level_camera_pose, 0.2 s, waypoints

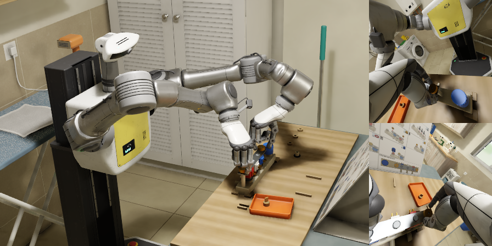R 135 849 1490, 2 100 -3, 31 -3 -95, 17, tips 15 28 134, 16 74 135, 7 47 80, -11 44 71. L 209 848 1629, -4 100 -2, 97 4 24, 17, tips 15 -28 134, 17 -74 136, 6 -47 80, -11 -43 71. Base. Camera 954, -2 42 91, 100 6 0
R534712622502600497531497405017t500500500i500500500m500500500r500500500 L552712657496600498597504524017t500500500i500500500m500500500r500500500 B500500500

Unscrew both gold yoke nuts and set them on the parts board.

R534712623501600496519496402016t500500499m499500500r500500499 L552712658496600499599504512016t500501500
